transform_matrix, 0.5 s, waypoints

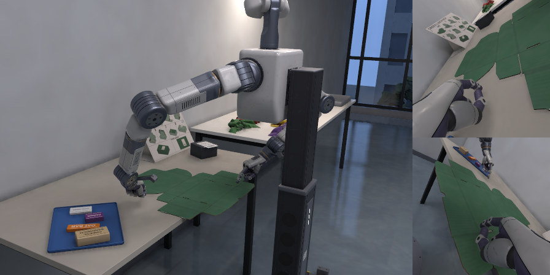R 178 -178 801, 12 14 -98, 67 72 19, 0, tips 32 78 94, 29 110 121, 5 40 64, -10 38 59, -22 37 54. L 463 302 802, 6 -15 -99, -46 87 -17, 0, tips 33 -78 95, 29 -110 121, 6 -40 64, -10 -37 59, -22 -37 54. Base. Camera -541 1512 1509, 48 -84 -26, -86 -50 3
right matrix: -0.731 0.671 0.123 0.178 0.682 0.718 0.140 -0.178 0.005 0.186 -0.982 0.801; gripper: 0.000; thumb: 0.032 0.078 0.094; index: 0.029 0.110 0.121; middle: 0.005 0.040 0.064; ring: -0.010 0.038 0.059; little: -0.022 0.037 0.054
left matrix: -0.885 -0.461 0.065 0.463 -0.466 0.871 -0.154 0.302 0.015 -0.166 -0.986 0.802; gripper: 0.000; thumb: 0.033 -0.078 0.095; index: 0.029 -0.110 0.121; middle: 0.006 -0.040 0.064; ring: -0.010 -0.037 0.059; little: -0.022 -0.037 0.054
base: 0.000 0.000 0.000

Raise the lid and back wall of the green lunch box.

right matrix: -0.824 0.548 0.143 0.106 0.566 0.800 0.199 -0.140 -0.005 0.245 -0.969 0.796; little: -0.022 0.037 0.055
left matrix: -0.975 -0.216 0.045 0.516 -0.220 0.954 -0.205 0.309 0.002 -0.210 -0.978 0.799; thumb: 0.032 -0.078 0.095; index: 0.029 -0.109 0.122; little: -0.022 -0.037 0.055
